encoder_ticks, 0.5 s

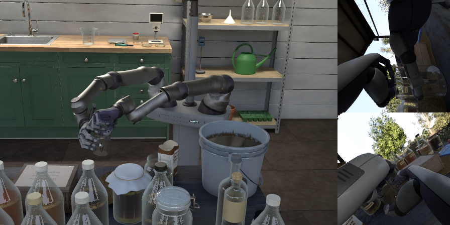R joints 12 72 34 79 46 -36, 795 -154 133, 23 94 -25, 97 -20 14, 64, tips 16 13 137, 26 93 138, 6 93 137, -16 94 134. L joints -26 88 35 -136 33 70, 826 -143 175, 81 39 -43, -57 71 -42, 0, tips 18 -41 112, 24 -58 113, 6 -36 102, -11 -28 77. Camera 2185 616 856, -89 -30 -35, -33 94 3
2185,2862,2437,2943,2567,1643,64,16,13,137,26,93,138,6,93,137,-16,94,134,1747,3049,2441,502,2419,2846,0,18,-41,112,24,-58,113,6,-36,102,-11,-28,77

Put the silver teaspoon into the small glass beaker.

2185,2862,2437,2943,2567,1643,49,17,24,136,26,86,138,5,91,137,-16,92,133,1742,3070,2391,543,2402,2800,2,17,-35,112,24,-69,114,5,-36,100,-11,-31,88
